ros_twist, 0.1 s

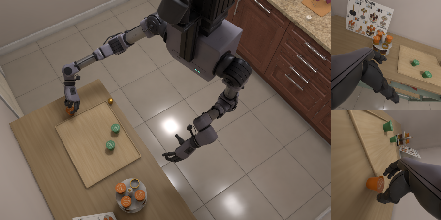R 520 -503 60, 61 -7 -79, 13 99 0, 57, tips 15 11 125, 24 83 125, 5 83 126, -11 40 66, -27 38 59. L 357 142 208, -2 -72 -69, -95 -20 23, 96, tips 15 12 123, 26 -105 124, 5 -106 125, -16 -106 122, -40 -102 103. Base. Camera 844 493 1614, -39 -32 -87, -66 75 2

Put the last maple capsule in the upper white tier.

right_twist: {linear: {x: 0.000, y: 0.003, z: -0.069}, angular: {x: 0.00, y: 0.00, z: 0.00}}
right_gripper: {position: 0.057}
right_thumb: {thumb_x: 0.000, thumb_y: 0.000, thumb_z: 0.000}
right_index: {index_x: 0.000, index_y: 0.000, index_z: 0.000}
right_middle: {middle_x: 0.000, middle_y: 0.000, middle_z: 0.000}
right_ring: {ring_x: 0.000, ring_y: 0.000, ring_z: 0.000}
right_little: {little_x: 0.000, little_y: 0.000, little_z: 0.000}
left_twist: {linear: {x: 0.000, y: 0.000, z: 0.000}, angular: {x: 0.00, y: 0.00, z: 0.00}}
left_gripper: {position: 0.096}
left_thumb: {thumb_x: 0.000, thumb_y: 0.000, thumb_z: 0.000}
left_index: {index_x: 0.000, index_y: 0.000, index_z: 0.000}
left_middle: {middle_x: 0.000, middle_y: 0.000, middle_z: 0.000}
left_ring: {ring_x: 0.000, ring_y: 0.000, ring_z: 0.000}
left_little: {little_x: 0.000, little_y: 0.000, little_z: 0.000}
cmd_vel: {linear: {x: 0.000, y: 0.000}, angular: {z: 0.00}}
